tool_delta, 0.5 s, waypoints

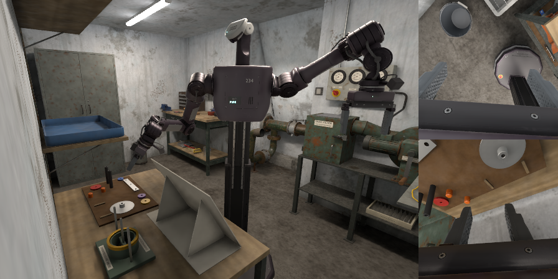R -376 387 972, -56 83 -9, 16 0 -99, 44. L 490 144 672, 0 100 0, -99 0 12, 110. Base. Camera 1410, 0 25 97, 100 0 0

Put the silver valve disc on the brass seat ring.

R520490589516518530500 L501501500 B500500500
